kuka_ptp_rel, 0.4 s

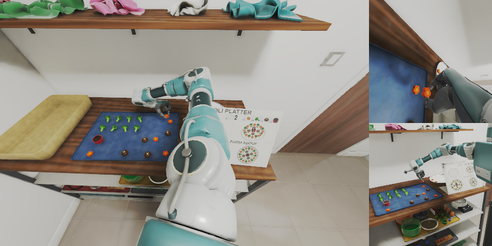R joints 63 83 -86 83 59 -99 102, 322 -606 82, -39 11 -91, -27 -96 0, 12, tips 14 28 124, 15 65 125, 7 45 63, -10 43 56, -22 42 51. Torso joints 781. Base. Head -76 48. Camera 71 -83 641, 16 -65 -75, -97 -24 0

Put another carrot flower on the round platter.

PTP_REL {A1 -5.00, A2 7.57, A3 -0.32, A4 -5.91, A5 12.86, A6 0.19, A7 9.22}
GRIP(0.0)
SET_thumb({thumb_x 0.5, thumb_y 1.2, thumb_z 0.0})
SET_index({index_x 0.0, index_y -1.3, index_z 0.1})
